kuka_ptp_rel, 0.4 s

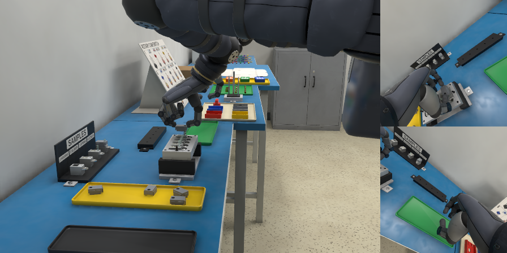R joints 68 69 -69 107 70 -58 21, 554 -306 109, 0 0 -100, 94 33 0, 6, tips 17 32 107, 18 62 108, 7 43 74, -10 40 66, -22 39 59. L joints 97 2 -107 97 61 -87 118, 509 -66 84, 0 -3 -100, -95 -32 1, 14, tips 18 -26 107, 18 -65 109, 7 -45 63, -10 -43 56, -22 -42 51. Torso joints 687. Base. Camera 73 739 331, 44 -86 -26, -89 -45 -1

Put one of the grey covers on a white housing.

R: GRIP(5.7)
L: PTP_REL {A1 -0.98, A2 -0.21, A3 -0.66, A4 -0.25, A5 -0.97, A6 0.40, A7 0.51}
L: GRIP(0.0)
